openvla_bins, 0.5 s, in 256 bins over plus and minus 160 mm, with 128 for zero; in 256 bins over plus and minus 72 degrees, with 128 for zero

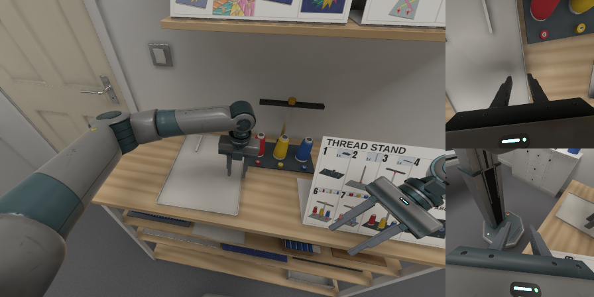R 296 220 457, -72 65 26, -36 -66 66, 49. L 53 93 706, 0 70 71, 99 12 -12, 43. Base. Head 6 45. Camera 626, 0 -70 -71

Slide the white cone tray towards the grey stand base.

128 128 128 128 128 128 97 64 127 71 128 128 128 132 128 128 128 128 128
